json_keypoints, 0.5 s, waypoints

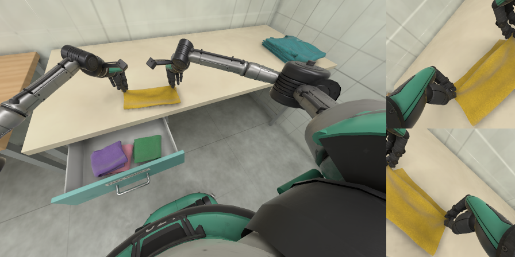R 641 -162 865, 3 0 -100, 100 -1 3, 0, tips 18 39 125, 23 53 126, 8 50 126, -13 47 121, -27 49 110. L 686 53 863, 2 -2 -100, -92 40 -3, 0, tips 15 -39 125, 21 -53 126, 4 -51 126, -12 -47 122, -27 -49 109. Base. Head -23 49. Camera 132 -30 1266, 49 -26 -83, -39 -92 6
{"right": {"points": [637.2, -161.3, 985.2, 630.9, -161.5, 865.0, 650.9, -161.7, 865.6], "thumb": [18.1, 39.4, 124.6], "index": [22.8, 53.1, 126.4], "middle": [8.0, 49.7, 126.2], "ring": [-12.6, 46.9, 121.2], "little": [-27.0, 48.8, 109.6]}, "left": {"points": [683.7, 55.2, 982.7, 677.2, 57.1, 862.5, 695.6, 49.2, 863.1], "thumb": [14.9, -39.4, 125.0], "index": [20.9, -52.6, 126.3], "middle": [4.1, -51.2, 125.5], "ring": [-12.5, -46.9, 121.8], "little": [-27.2, -49.2, 109.1]}, "base": [0.0, 0.0, 0.000], "head": [-0.400, 0.849]}

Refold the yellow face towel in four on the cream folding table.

{"right": {"points": [658.4, -164.1, 962.2, 648.9, -164.9, 842.2, 668.9, -165.1, 842.3], "thumb": [20.0, 74.1, 106.2], "index": [18.7, 30.9, 116.0], "middle": [4.7, 39.6, 120.1], "ring": [-12.6, 46.7, 121.1], "little": [-27.0, 48.7, 109.6]}, "left": {"points": [706.3, 49.0, 960.1, 696.4, 52.8, 840.1, 714.7, 44.8, 840.0], "thumb": [20.0, -76.7, 105.4], "index": [19.0, -29.1, 115.2], "middle": [4.9, -41.4, 120.5], "ring": [-12.5, -47.7, 121.8], "little": [-27.1, -49.5, 109.1]}, "base": [-0.1, 0.0, 0.000]}
